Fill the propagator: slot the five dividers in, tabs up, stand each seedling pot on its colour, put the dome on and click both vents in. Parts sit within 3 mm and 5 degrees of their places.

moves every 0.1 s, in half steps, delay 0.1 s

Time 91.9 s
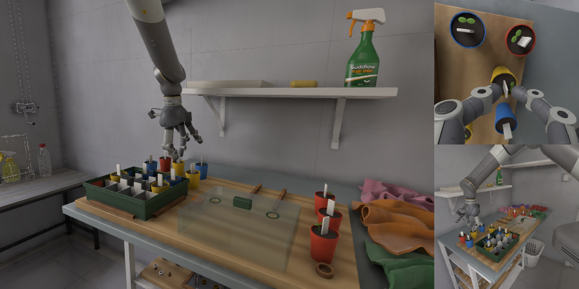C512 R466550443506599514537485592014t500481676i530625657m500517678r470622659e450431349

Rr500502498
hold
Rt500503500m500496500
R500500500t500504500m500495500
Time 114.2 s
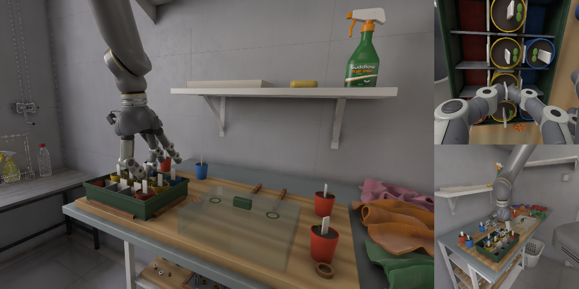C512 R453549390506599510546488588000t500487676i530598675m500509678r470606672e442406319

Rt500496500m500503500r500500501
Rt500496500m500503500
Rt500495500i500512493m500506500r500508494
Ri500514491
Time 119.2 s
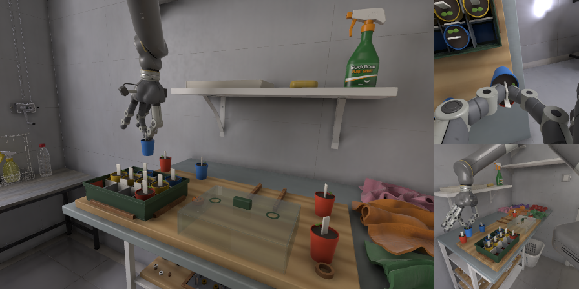C512 R441529433491599512434485574000t500488675i530607671m500509677r470607670e456421334

R487500457497580501500i500501499r500492504
R487500457497582501500
R485500455497582501500r500494503
R484500457497580501500i500503498r500494502
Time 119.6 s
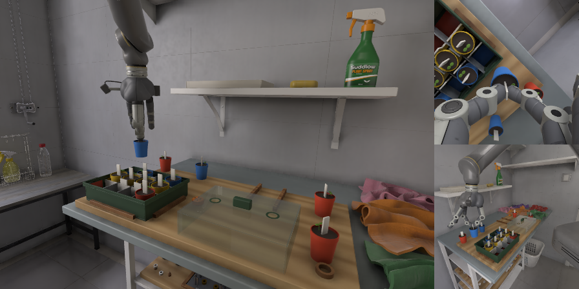C512 R438529423499599514490486599000t500488675i530604673m500509677r470599674e445411328

R488502459497578501500
R488508462497572501500
R491522473498550499500
R495532485498528499500
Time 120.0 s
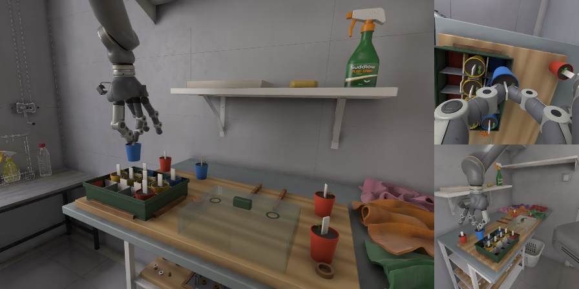C512 R436531415505599511540488591000t500488675i530604673m500509677r470594676e436407326

R499524494
R501508498500502500500
hold
R498498499
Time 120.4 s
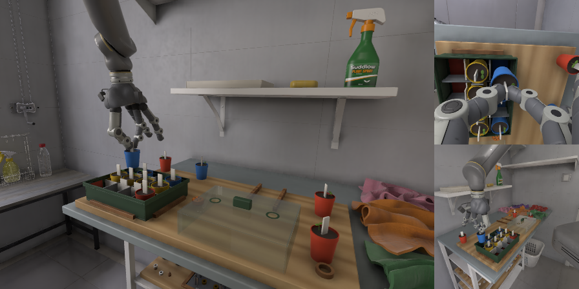C512 R436535414506599511545488588000t500488675i530604673m500509677r470594676e436408327

hold
hold
R500514500500502500500
R500530500e512512515
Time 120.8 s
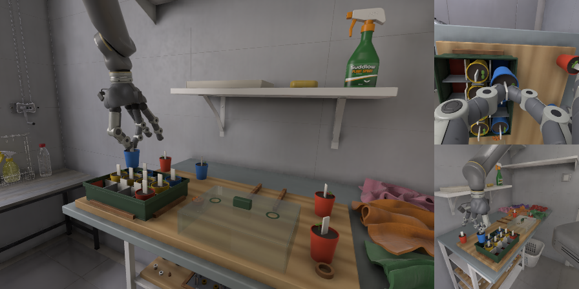C512 R435536414506599510546488588000t500488675i530605673m500509677r470594676e436408328

R500542500
R503542499
R500538500
R500534500
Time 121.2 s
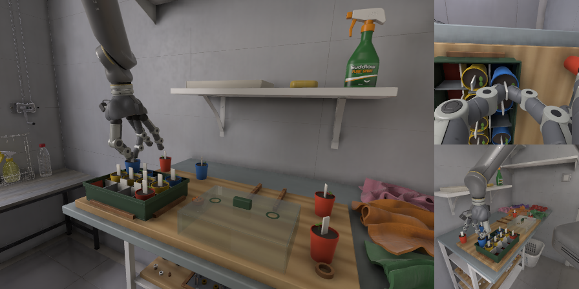C512 R436545414506599510546488588000t500488675i530605672m500509677r470594676e438412332

R501528498
R501520498
hold
R498502499
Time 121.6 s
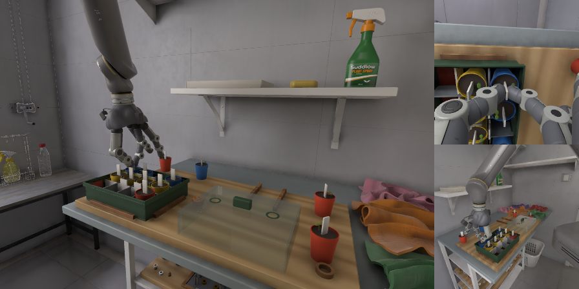C512 R436549414506599510546488588000t500488675i530605672m500509677r470594676e439413335

hold
hold
Rt500508497i500502498m500488495
Rt500503499i500501499m500496499
Rt500499500i500501500m500501500
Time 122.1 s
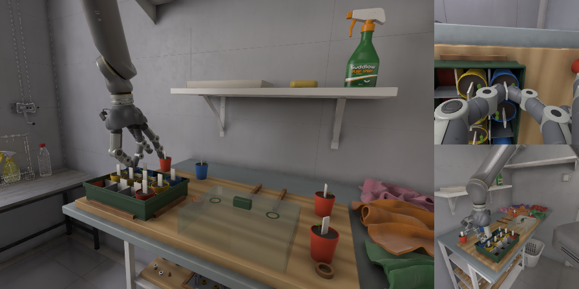C512 R436550414506599510546488588000t500488675i530602674m500509678r470594676e439413335

Rt500498500m500502500
Rt500497500m500503500
Rt500496500m500504500
Rt500495500i500510493m500505500r500513493
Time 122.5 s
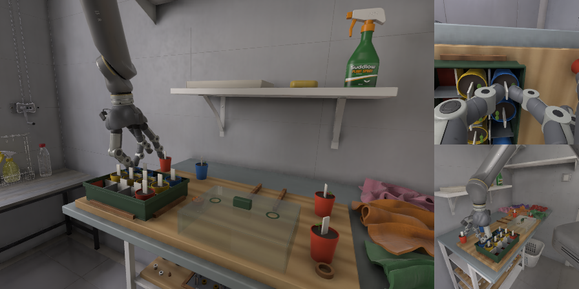C512 R436549414506599510546488588005t500485675i530604672m500513678r470594676e439413335

Ri500513491r500517491
Ri500513491m500503500r500522487
Ri500511491
R500496500i500507494r500510493
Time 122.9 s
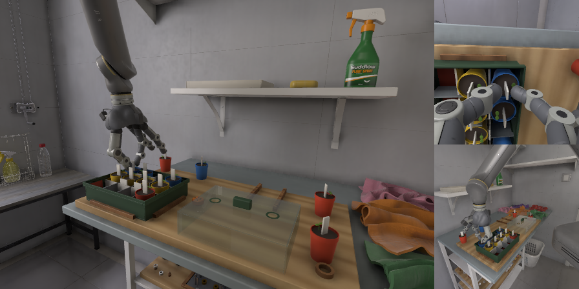C512 R436549414506599510546488588013t500481676i530618662m500517678r470616664e439413335

R500482500m500501500r500508494
R502464504500502500500i500505496r500506495
R510450522504510500500i500505496
R520450548509520501500
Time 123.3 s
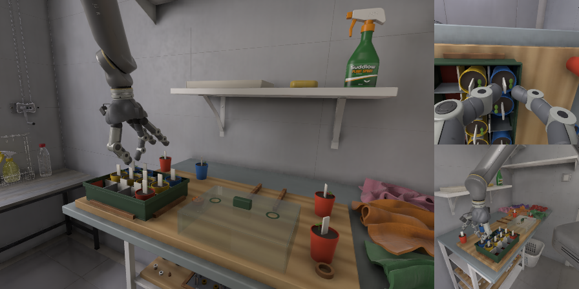C512 R436542416506599512549487586014t500481676i530623658m500517678r470623658e438411332

R530470573512530500500r500501499
R535490591513536501500
R537500599516540501500
R539502600518540497500
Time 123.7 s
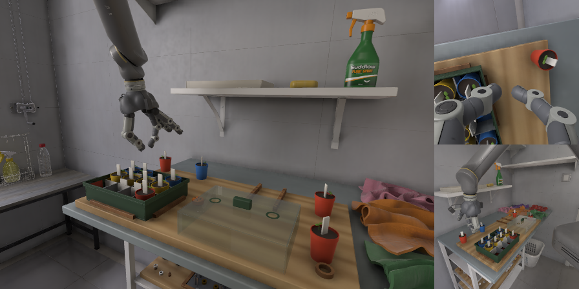C512 R444538435509598519570480569014t500481676i530623659m500517678r470624657e438416339

R536504593517538496500
R532508581515532495500
R523516557510522495500
R511520531507512497500
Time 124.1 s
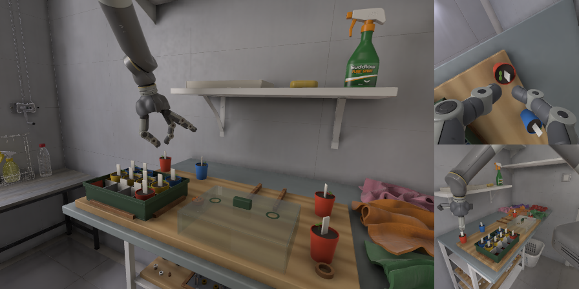C512 R450540453517595525583473548014t500481676i530623659m500518678r470624657e435425350

R504514512
hold
R501500498501500498500
hold
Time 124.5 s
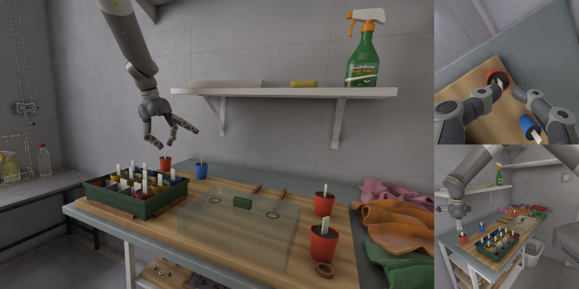C512 R451542455518595526584471546014t500481676i530623659m500518678r470624657e434426352

hold
R501506498503490499500
R501512498503482499500
R501524498500486500500
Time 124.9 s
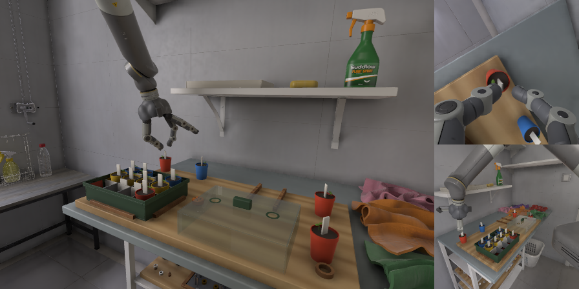C512 R451543455517594528581470551014t500481676i530623659m500518678r470624657e436426351

R500534500
R500532500500498500500
R501522498
R501510498
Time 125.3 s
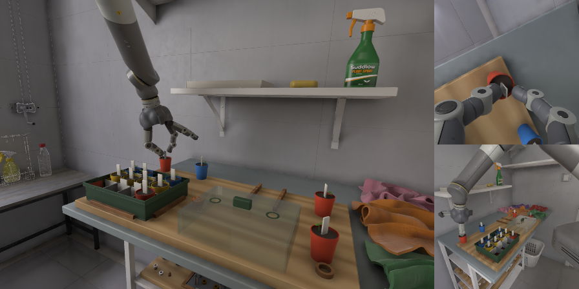C512 R451550454516595528579470554014t500481676i530623659m500518678r470624657e437429353

R500504500
hold
Rt500499501
R500500500t500503501m500496500
Rt500504501m500495500
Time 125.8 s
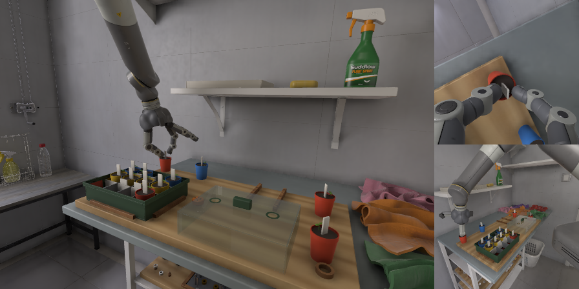C512 R451550454516595528579470554012t500482676i530623659m500517678r470624657e437429353

R500502500t500504500
Rt500505500m500495500
Rt500505500m500495500
Rt500505500m500495500
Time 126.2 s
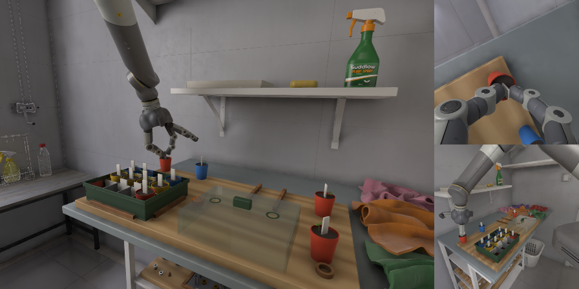C512 R451551455516595528579470554002t500487676i530623659m500511678r470624657e437429353

Rt500501500m500497499
R500498500t500505497i500499500m500491495r500496503
R500492500t500509495i500495504m500484492r500493506
R500474500t500511495i500492506m500483492r500492506
R500454500i500493505r500492506
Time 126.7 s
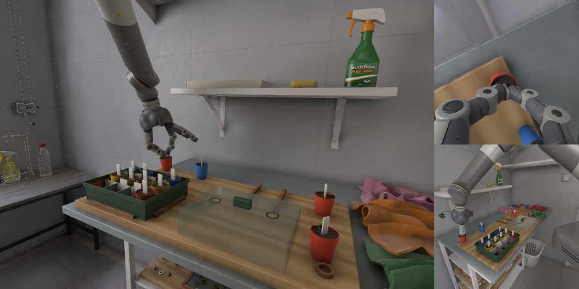C512 R451549454516595528579471554000t500488675i530617664m500509677r470620661e437428352

R501436498i500496503r500492506e506476475
R501424498i500499501r500492505
R500420496r500492505
R495424485499498502500i500501499r500492505
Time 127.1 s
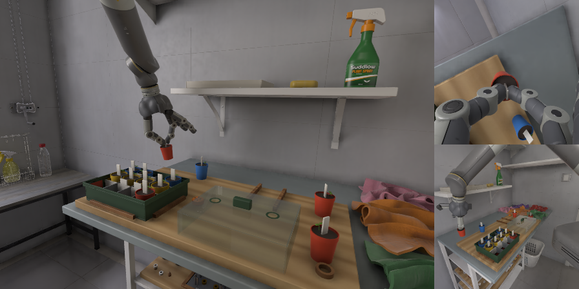C512 R451535454516594529579470554000t500488675i530608670m500509677r470610668e437422346

R489438453498490503500r500492504
R484458419497484505500i500499500r500492504
R479478397495480504500i500497502r500493504
R474494387494478506500i500495503
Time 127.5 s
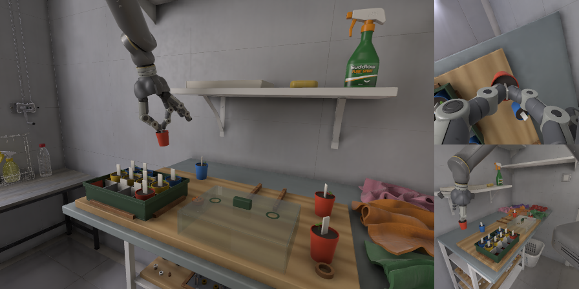C512 R448523442512595529575473561000t500488675i530608670m500509677r470600673e437410331

R472502386494478506500i500495503r500495503
R473502384494476506500
R473500384492476505500
R475500383492478505500i500498501
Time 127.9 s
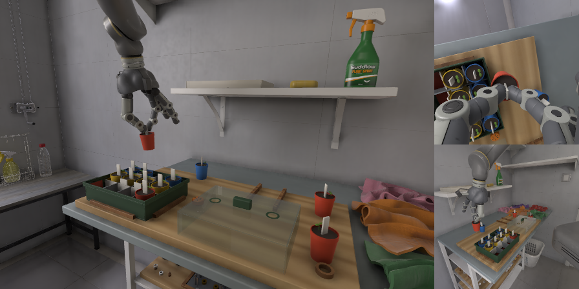C512 R443522416504596527563477574000t500488675i530603673m500509677r470595676e433401312

R473502384491478506500
R474508387491478506500
R479530409492482505500i500498501
R485550434493486503500
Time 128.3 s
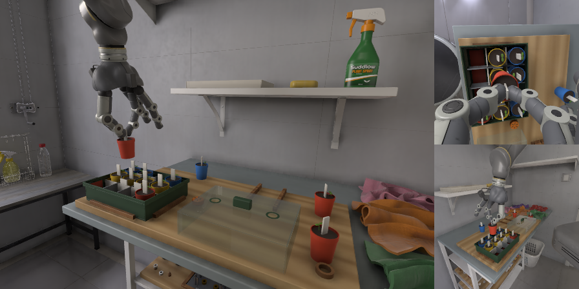C512 R437524391497597522551482584000t500488675i530601674m500509677r470595676e424396298

R492554464496492502500
R497546486
R499526497
hold
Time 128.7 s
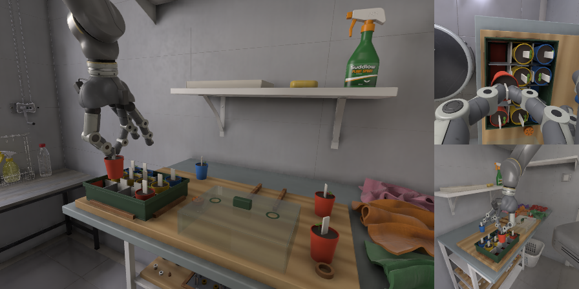C512 R436535384495598520547484587000t500488675i530600674m500509677r470595676e428397301

R500498500
hold
R501502498
R501514498496500502500
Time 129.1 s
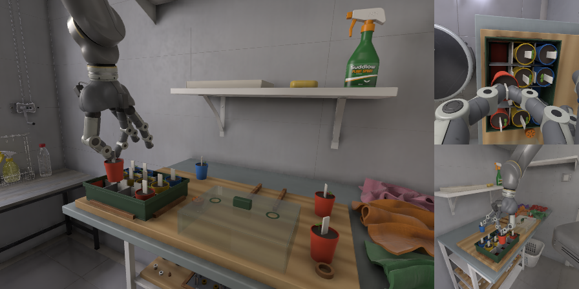C512 R436535384495598520547484587000t500488675i530600674m500509677r470595676e428397301

R500528500493500503500
R500538500
R500542500
R499540497
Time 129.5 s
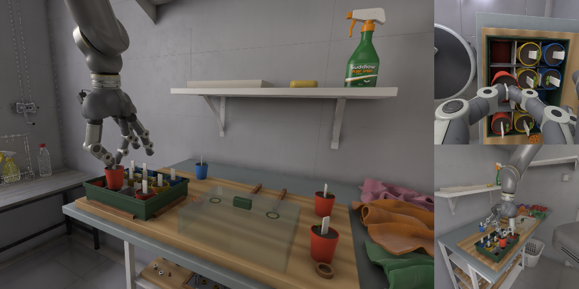C512 R436541384493598517547488587000t500488675i530600674m500509677r470595676e434400308

R498534499
R500526500
R500518500
R500510500500500500500
